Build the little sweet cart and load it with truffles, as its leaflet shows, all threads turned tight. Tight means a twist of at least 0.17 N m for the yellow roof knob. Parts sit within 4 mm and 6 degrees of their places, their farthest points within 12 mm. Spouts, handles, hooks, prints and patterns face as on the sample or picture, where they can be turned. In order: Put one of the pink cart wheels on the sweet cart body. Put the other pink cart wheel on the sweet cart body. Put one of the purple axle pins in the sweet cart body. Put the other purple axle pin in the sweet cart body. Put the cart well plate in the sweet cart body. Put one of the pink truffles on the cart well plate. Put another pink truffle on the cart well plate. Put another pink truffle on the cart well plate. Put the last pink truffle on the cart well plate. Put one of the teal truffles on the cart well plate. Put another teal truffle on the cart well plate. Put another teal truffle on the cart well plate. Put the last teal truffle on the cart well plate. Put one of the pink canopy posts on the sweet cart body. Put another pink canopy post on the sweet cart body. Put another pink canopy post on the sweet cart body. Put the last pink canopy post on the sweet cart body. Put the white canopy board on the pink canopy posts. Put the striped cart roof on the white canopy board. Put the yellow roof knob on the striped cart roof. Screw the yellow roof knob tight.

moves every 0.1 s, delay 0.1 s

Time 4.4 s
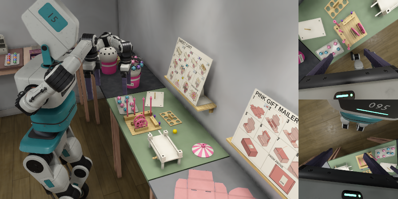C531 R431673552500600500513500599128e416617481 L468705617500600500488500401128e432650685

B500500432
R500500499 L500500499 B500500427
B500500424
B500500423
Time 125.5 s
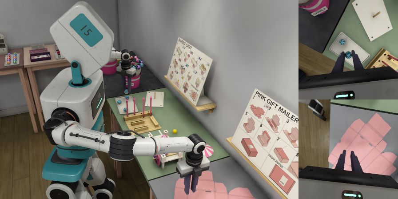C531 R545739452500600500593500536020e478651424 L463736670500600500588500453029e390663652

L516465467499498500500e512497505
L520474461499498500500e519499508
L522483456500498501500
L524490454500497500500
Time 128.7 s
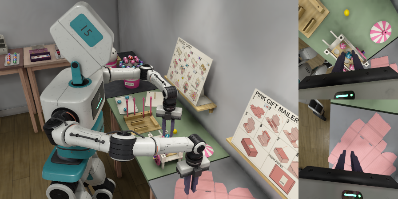C531 R545739452500600500593500536020e478651424 L526735543500600500597500477029e496673612

L500513502
L500515501e499503501
L500513500
L500511500
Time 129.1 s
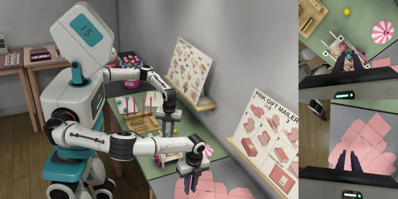C531 R545739452500600500593500536020e478651424 L526739543500600500597500477029e495675612

L500509500500500500504
L500505500
L500502500
L500501500
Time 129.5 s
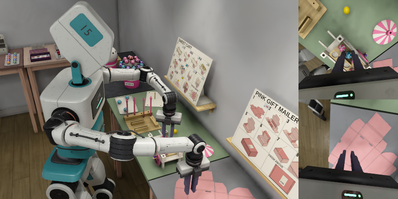C531 R545739452500600500593500536020e478651424 L526743543500600500597500477033e495676612

hold
hold
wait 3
L500488500
L500475501
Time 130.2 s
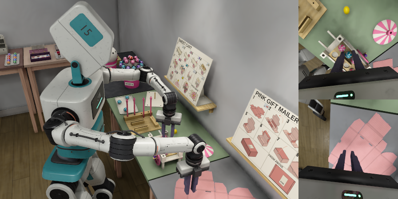C531 R545739452500600500593500536020e478651424 L526743543500600500597500477033e495676612

L498462503
L496455508500500500505
L491455520
L485462532
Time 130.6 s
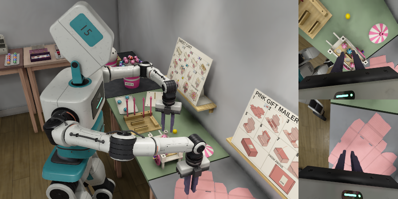C531 R545739452500600500593500536020e478651424 L525726546500600499597500477033e495670614

L481475541e480486536
L478487547
L476495550
L476500550
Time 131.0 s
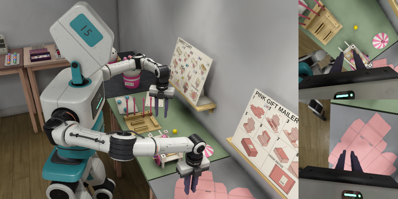C531 R545739452500600500593500536020e478651424 L516716565501600499597499477038e486665629

L475501550
L476501551
L476501551
L476500550
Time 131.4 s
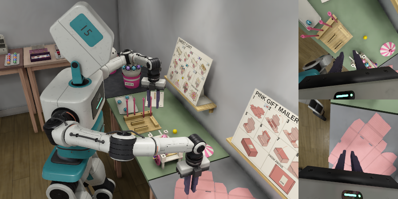C531 R545739452500600500593500536020e478651424 L506716587501600499597499477038e467665647

L476500550
L476500550
L476500550
L476500550
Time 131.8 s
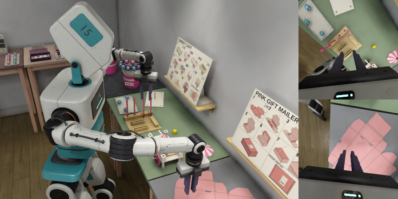C531 R545739452500600500593500536020e478651424 L495716610500600499597499477038e442664658

L476500550
L476500550e452498499
L477500550e457501496
L477500550
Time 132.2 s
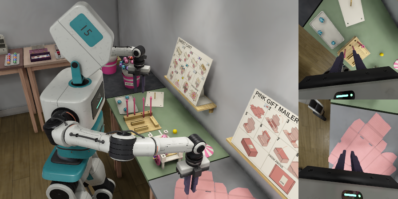C531 R545739452500600500593500536020e478651424 L484716632500600499597500477038e418662660

L476501550
L476501550
L477503550e474501492
L477508549e480503493
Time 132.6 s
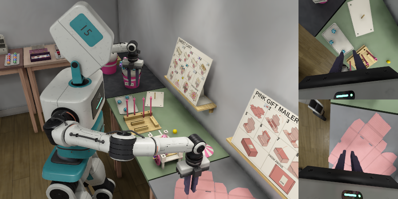C531 R545739452500600500593500536020e478651424 L474716655500600499597500477038e401661656

L478516547
L480525543
L483535536
L487543528
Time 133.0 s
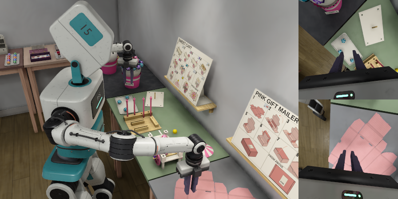C531 R545739452500600500593500536020e478651424 L464725674500600499597500477038e393662653

L491548519e499507500
L495548511e503509502
L499539505
L500527501
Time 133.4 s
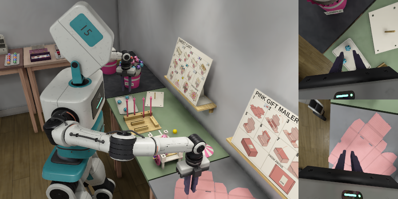C531 R545739452500600500593500536020e478651424 L461746682500600499597500477038e393664653

L500513500
L500503500
hold
hold
L500508500
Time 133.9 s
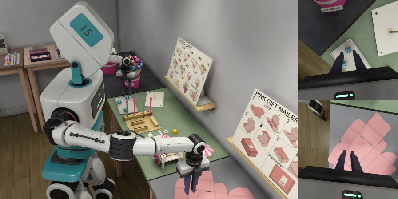C531 R545739452500600500593500536020e478651424 L461751682500600500597500477038e394665654

L500517500
L500518500
L500515500
L500509500
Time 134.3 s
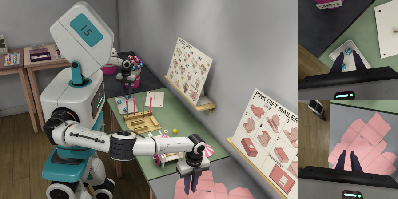C531 R545739452500600500593500536020e478651424 L461757682500600500597500477038e395665654

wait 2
L500500500500500500497
L500500500
hold
L500500500500500500496
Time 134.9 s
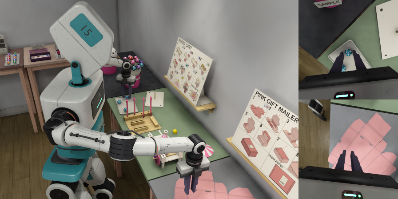C531 R545739452500600500593500536020e478651424 L461759682500600500597500477038e396665654

hold
L500500500500500500497
hold
L500500500500500500497
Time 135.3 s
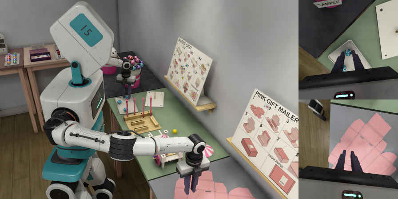C531 R545739452500600500593500536020e478651424 L461759682500600500597500477031e396665654

hold
hold
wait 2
L500494500500500500496
L500488500500500500509
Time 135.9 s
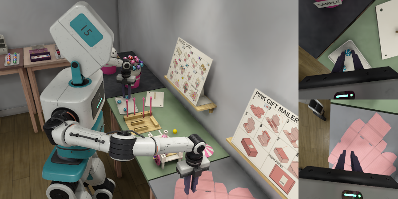C531 R545739452500600500593500536020e478651424 L461759682500600500597500477029e396665654

L500482499500500500497e495500498
L500475499e492500497
L501467498e493497498
Re500500500 L503461496500500500497e496495498
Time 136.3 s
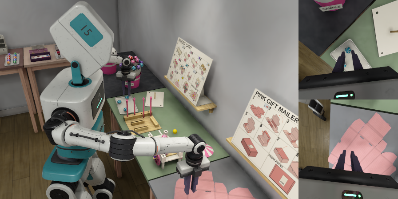C531 R545739452500600500593500536020e478651424 L461751682500600500597500477024e394665654

L503469496
L501487498500500501497
L501498499
L501501500500500500497
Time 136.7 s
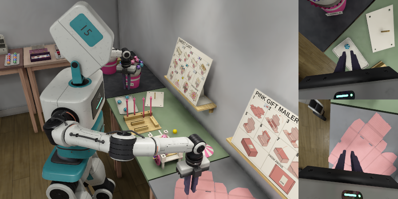C531 R545739452500600500593500536020e478651424 L462739681500600500597500477018e392663653

hold
L499500500500500500497
L500500500
L501500500500500500497
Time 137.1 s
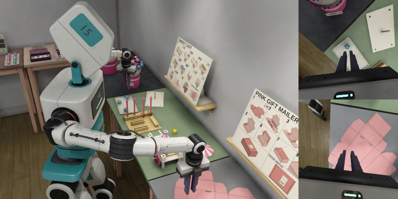C531 R545739452500600500593500536020e478651424 L462739681500600500597500477012e392663653

hold
L500500500500500500497
hold
L499504501500500500536
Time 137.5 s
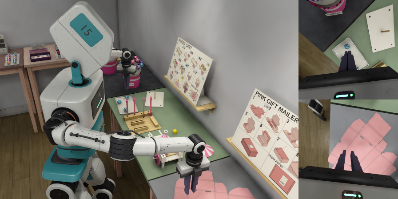C531 R545739452500600500593500536020e478651424 L462739681500600500597500477002e393663653

L497514504
L497523505
L498527504
L498524502
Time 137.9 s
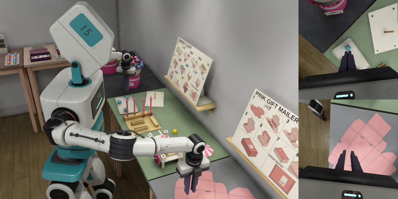C531 R545739452500600500593500536020e478651424 L461744682500600500597500477008e393663653

L499514501
hold
hold
hold
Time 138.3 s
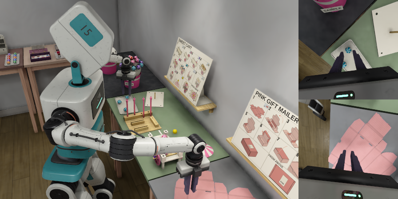C531 R545739452500600500593500536020e478651424 L461751682500600500597500477038e394664654

hold
L500508500
L501516500
Re500500500 L501518500e503506501
L500516500
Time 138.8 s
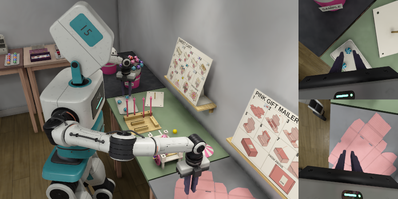C531 R545739452500600500593500536020e478651424 L461755682500600500597500477038e395664654

L500509500
hold
hold
L500500499500500499497
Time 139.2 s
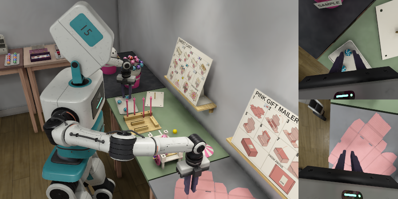C531 R545739452500600500593500536020e478651424 L461759682500600500597500477038e396666654

hold
L500500500
hold
hold
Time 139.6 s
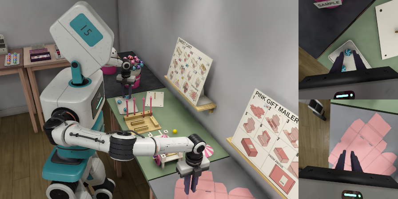C531 R545739452500600500593500536020e478651424 L461759682501600500597499477035e395666654

L500500500500500500497
hold
L500500500500500500497
hold
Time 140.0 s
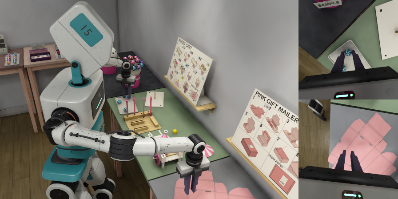C531 R545739452500600500593500536020e478651424 L461759682501600500597499477030e395666654

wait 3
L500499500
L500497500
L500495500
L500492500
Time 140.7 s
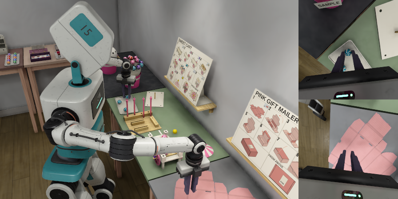C531 R545739452500600500593500536020e478651424 L461758682501600500597499477029e395666654

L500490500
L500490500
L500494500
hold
